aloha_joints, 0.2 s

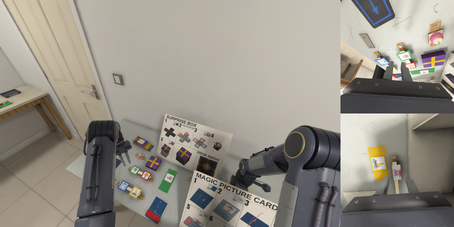R joints -8 45 -21 109 -12 26 107, 432 -247 73, -1 0 -100, -97 25 1, 45. L joints 12 63 -31 60 19 84 10, 484 363 82, -37 -38 -85, 72 -70 0, 20. Torso joints 591. Base. Camera 59 17 819, 78 15 -61, 19 -98 0
[0.217, 1.102, -0.548, 1.039, 0.338, 1.460, 0.183, 0.18, -0.134, 0.780, -0.372, 1.909, -0.206, 0.454, 1.876, 0.41, 0.591, 0.000, 0.000, 0.000]

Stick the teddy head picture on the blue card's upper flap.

[0.217, 1.102, -0.548, 1.038, 0.339, 1.461, 0.184, 0.18, -0.111, 0.847, -0.365, 1.889, -0.198, 0.405, 1.873, 0.38, 0.591, 0.000, 0.000, 0.000]
